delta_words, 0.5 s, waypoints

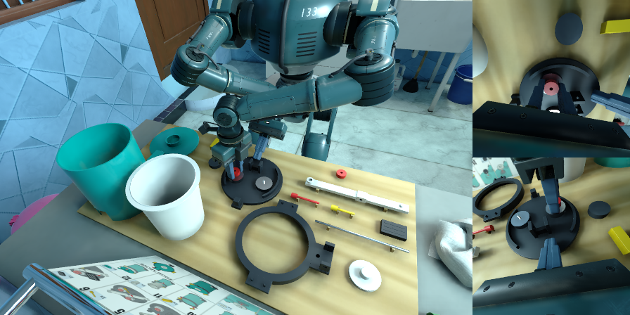R 20 548 565, -40 61 -68, -86 0 51, 0. L -50 536 493, -1 100 -1, 67 1 74, 26. Base. Camera 583, -6 70 72, 100 9 0

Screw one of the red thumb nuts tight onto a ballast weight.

R left 1 down 5 away 1 tipaway 1 open 1 L right 0 tipnear 1 cw 64 tipright 1 close 26 B500500500
